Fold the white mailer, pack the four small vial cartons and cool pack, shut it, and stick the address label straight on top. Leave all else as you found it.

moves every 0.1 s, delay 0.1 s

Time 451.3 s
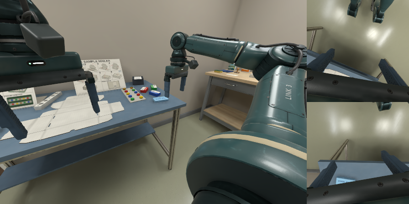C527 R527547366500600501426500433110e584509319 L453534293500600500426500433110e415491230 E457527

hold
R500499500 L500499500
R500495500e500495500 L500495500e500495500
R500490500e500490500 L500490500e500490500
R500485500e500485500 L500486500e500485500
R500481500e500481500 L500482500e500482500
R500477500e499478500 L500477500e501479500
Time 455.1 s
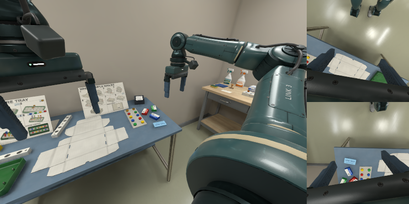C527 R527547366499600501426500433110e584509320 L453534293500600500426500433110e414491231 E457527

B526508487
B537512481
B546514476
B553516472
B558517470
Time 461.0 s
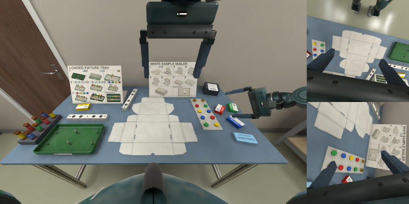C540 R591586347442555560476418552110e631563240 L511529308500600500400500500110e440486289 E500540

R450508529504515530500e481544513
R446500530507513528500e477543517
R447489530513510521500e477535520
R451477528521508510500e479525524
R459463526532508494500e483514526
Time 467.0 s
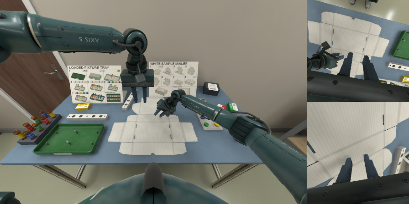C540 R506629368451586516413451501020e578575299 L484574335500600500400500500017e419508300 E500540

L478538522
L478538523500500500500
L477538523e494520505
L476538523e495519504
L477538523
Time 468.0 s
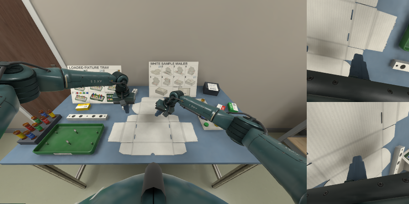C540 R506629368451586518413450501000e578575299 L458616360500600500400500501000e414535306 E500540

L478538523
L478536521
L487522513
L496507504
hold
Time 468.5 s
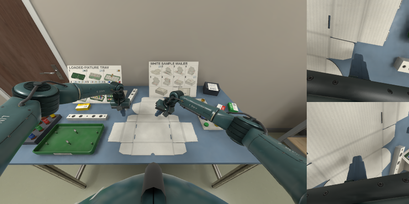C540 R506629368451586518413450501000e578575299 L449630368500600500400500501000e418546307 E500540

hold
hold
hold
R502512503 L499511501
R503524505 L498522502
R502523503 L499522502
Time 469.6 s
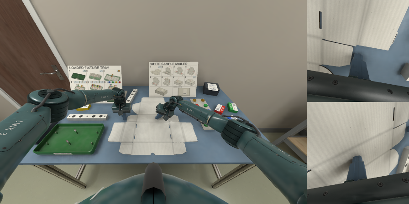C540 R506639370451585518414450501000e574578299 L449641369500600500400500501000e422553308 E500540

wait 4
L499502502
hold
hold
hold
R500511500 L505502502
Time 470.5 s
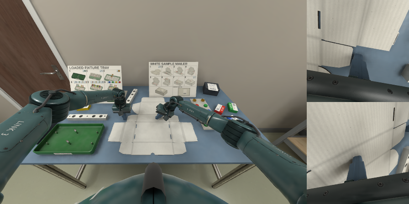C540 R506639370450585518414449501000e574579299 L449641369500600500400500501000e422553308 E500540

R500513500 L510502502
L510501502
L506500502500500499500
L507494502
L508487502
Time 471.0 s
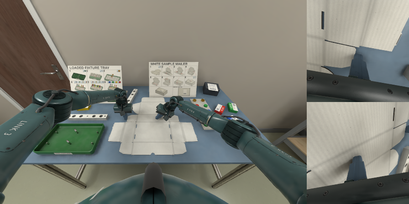C540 R507639370450585518414449501000e574579299 L451640369499600500400499500000e424553308 E500540

L511482502e499485502
L511481502
L502492502
L491507502
L489519502
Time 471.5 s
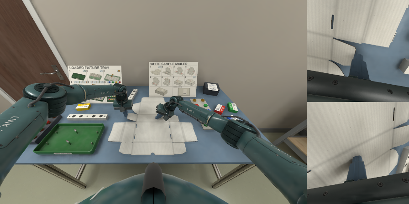C540 R506639370450585518414449500000e574579299 L451634369500600500400500501000e421549308 E500540

L494522502
L499516501
hold
hold
hold
R500515500 L506501502
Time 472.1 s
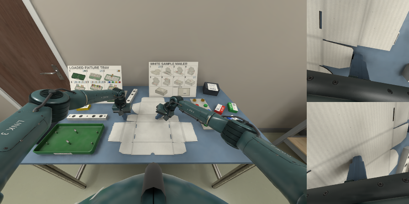C540 R506639370450585518414449501000e574579299 L449640369500600500400500501000e422553308 E500540

L511501503500500499500
R500516500 L510497503500500492500
L510491502500500484500
L512488502500500481500
L514488502499500481500
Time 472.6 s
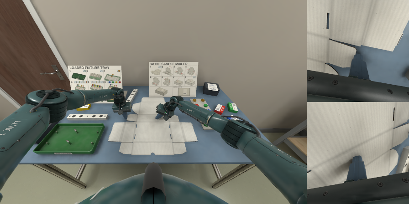C540 R507639371450585518414449501000e574579299 L452637370514599501401514500000e417553307 E500540

L519487502499501486500
L523486502500501493500
L527487502500500503500
L525490502500500512500
L525493502500500516500
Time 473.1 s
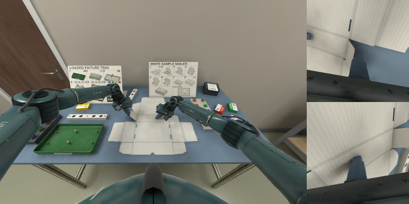C540 R506639370450585518414449500000e574579299 L461629370523597500403523501000e419549308 E500540

L526497501499500515500
L531506501499500505500
L535516502500500494500
L529526502500500487500
L521529502500500485500
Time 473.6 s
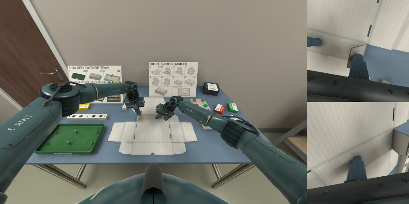C540 R506639370450585518414449500000e574579299 L478632370514599500401514501000e433553310 E500540

L510521502500500490500
L503508502
hold
R500513500
R499501501
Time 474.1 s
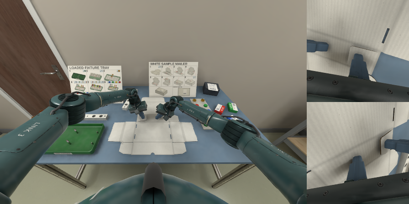C540 R506639370450585518414449500000e574579299 L482638370526597501403526501000e433557310 E500540

R498488500499499499500 L499498501499500501500
R492486484496498500500 L495479497500500504500e492477503
R486491466493496500500 L491460491500499508500
R483497456492495500500 L490458485500496509500
R484500459492495500500 L492469479499492508500
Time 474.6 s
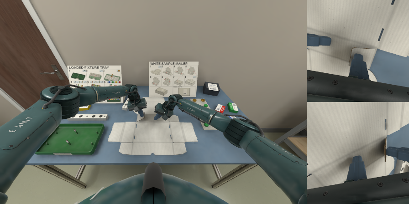C540 R502635360450586509413450501000e578578298 L479627367518598501402518499000e427545310 E500540

R489505471493496500500 L495483476498487506500
R494510486 L498494474498483504500
R498513494 L499500473498482503500
R500514498 L500501471498481503500
R500513500 L500501471498481503500
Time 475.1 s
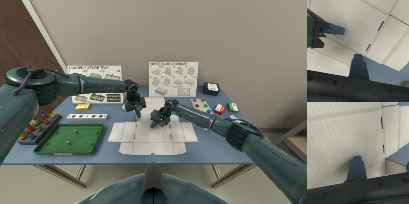C540 R498639349450587501413450501000e578580296 L477621353509600502404509472000e420534308 E500540

R500515500 L500502471498481503500
R500516500 L499503472498481503500
L500503473498481503500e500488498
L502504473497481503500e504487499
L504504474498481503500e505491500
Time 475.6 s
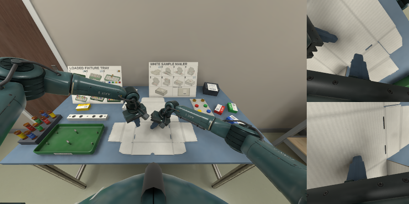C540 R498639350449586501414449500000e577581297 L478621337502600502420503440000e420528307 E500540

L505504476499481502500e504493500
L506505477499481501500
L508506477499481500500
L510506477499481500500
L511507478499481500500
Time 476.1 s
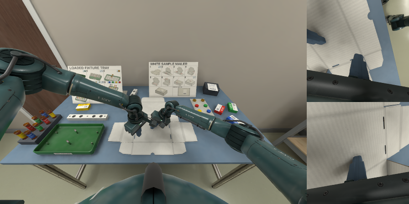C540 R498639350449586501414449500000e577581297 L481623323500600501446500416000e423525308 E500540

L511507479499481499500
L511508478499481499500
L511508479500481500500
L511508481500481500500
L510509483499481500500
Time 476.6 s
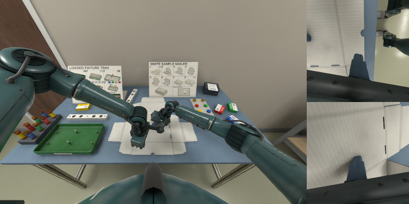C540 R498639350449586501414449500000e577581297 L487627311500600501479501402000e429526309 E500540

L508513484499485500500e515506503
L507518486499490500500e513510504
L505524493500495500500e505524504
L502529499e500533503
R500515500499500498500 L500524501e497526502
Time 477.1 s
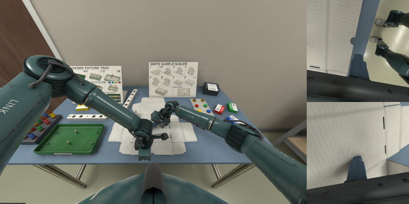C540 R498639350449586501414449500000e577581297 L491636303499600500499500400000e434536311 E500540

Re494502499 L500515502e497516500
L500508501500500499500
hold
L500504501
hold
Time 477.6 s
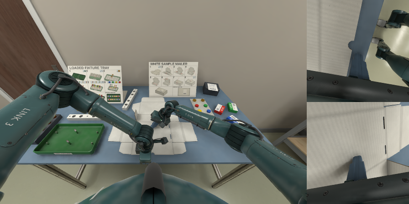C540 R498639350449586501414449500000e577581297 L491641304500600501499501400000e433540311 E500540

L499504502
R500517500 L499503508
R500520500 L499502515
L499502516
L499501509
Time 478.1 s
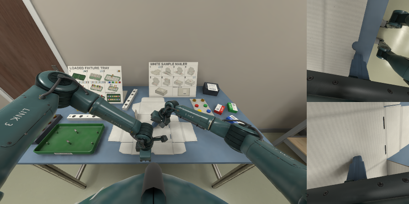C540 R498639351449586501414449500000e577581297 L491641306500600499499499400000e432541312 E500540

L499497510
L499492510
L500487511
L501485511
L501484513
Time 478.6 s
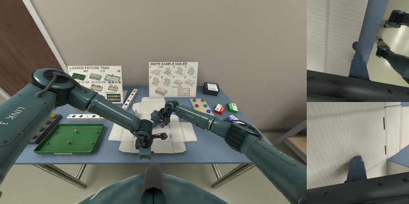C540 R498639351449586501414449500000e577581297 L491637307500600499499499400000e431538311 E500540

L500485513
L500494502
L500506490
L500518489
L500524495
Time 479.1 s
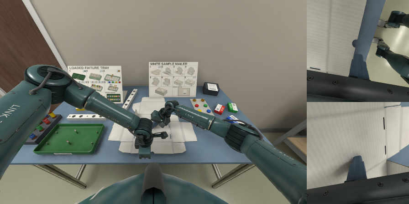C540 R498639351449586501414449500000e577581297 L491637305500600500499500400000e431538311 E500540

L500517500
hold
L500501502
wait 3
L500501503
hold
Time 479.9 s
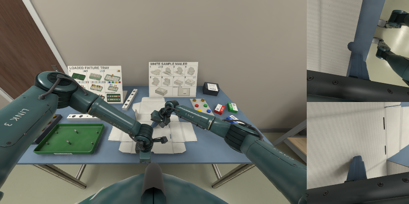C540 R498639351449586501414449500000e577581297 L491641304500600501499501400000e432541311 E500540

hold
hold
L498502509e501497500
L497503515499501500500
L498502513
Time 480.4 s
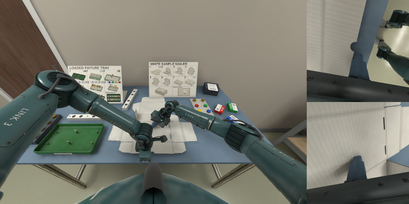C540 R498639351449586501414449500000e577581297 L491641307500600499499499400000e432540311 E500540

L499501511
L499497510
L499492510
L499488511502500500500
L499487512
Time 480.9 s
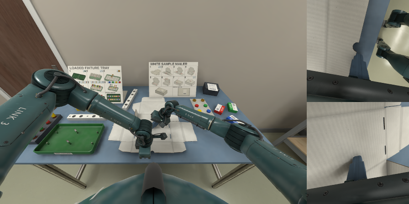C540 R498639351449586501414449500000e577581297 L491638308500600499498499400000e431538311 E500540

L499486514
L499487513
L498495501
L498507489
L499519489
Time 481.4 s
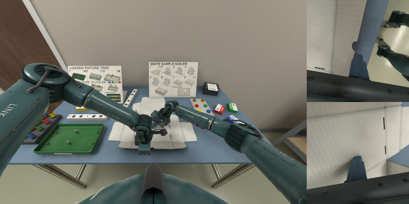C540 R498639351449586501414449500000e577581297 L490634307500600500499500400000e430536311 E500540

L500524495
L500517500
hold
hold
hold
L499501509
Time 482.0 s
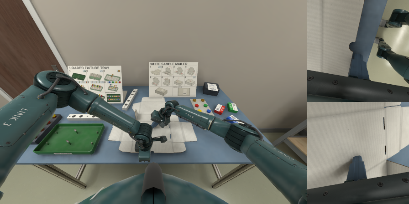C540 R498639351449586501414449500000e577581297 L490641306500600500498500400000e432540311 E500540

L499500514501500500500
L499496512507500500500
Re495506498 L499491512514500500500e497497500
L499489513517500500500e497497500
Re495506497 L499488514518500500500
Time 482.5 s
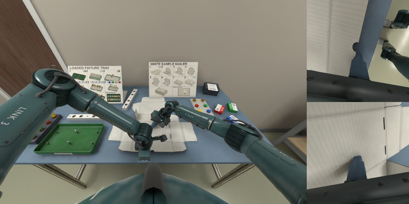C540 R498639351449586501414449500000e576580297 L490638309500599513498513401000e431539311 E500540

L499487517516500500500
L499486521511500500500
L499486524500500500500
L499488525490500500500
L499491526485500498500
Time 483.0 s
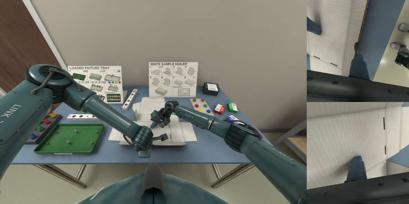C540 R498639351449586502414449500000e576581297 L490630316500596526498526404000e429534311 E500540

L499493525484500496500
L500496524486501492500
L500499522489501488500e478509495
L500503522493501485500
L500505524496500484500
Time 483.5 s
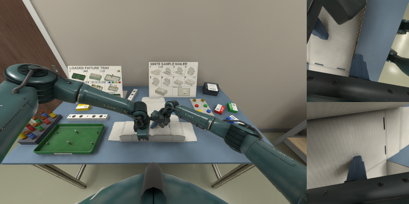C540 R498639351449586501414449500000e577581297 L491627326514599502498502400000e419537308 E500540

L500509523498500482500
L499512521500500483500
L499515518501500487500
L499516514501500493500
L499512509500499497500
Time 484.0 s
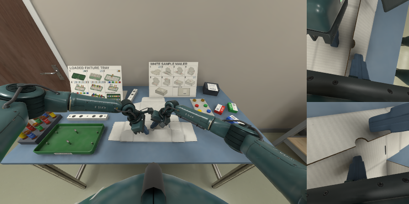C540 R498639351449586501414449500000e577581297 L491631335541591499498500400000e410548305 E500540

hold
hold
L499508505
hold
hold
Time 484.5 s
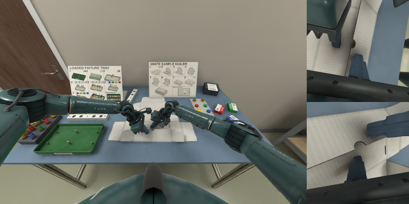C540 R498639351449586502414449500000e577581297 L491632336542591499498500400000e410549305 E500540

hold
hold
hold
hold
hold
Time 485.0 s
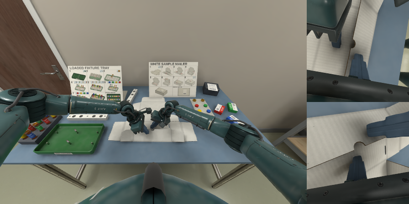C540 R498639351449586502414449500000e577581297 L491632336542591499498500400000e410549304 E500540

hold
hold
hold
hold
hold
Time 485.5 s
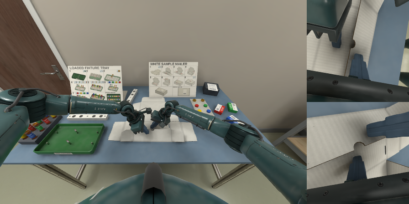C540 R498639351449586502414449500000e577581297 L491632336542591499498500400000e410549304 E500540

R500500499
R503482500499501497500
R517478507499501494500
R534484515500501490500
R545495519500500487500 L499506500
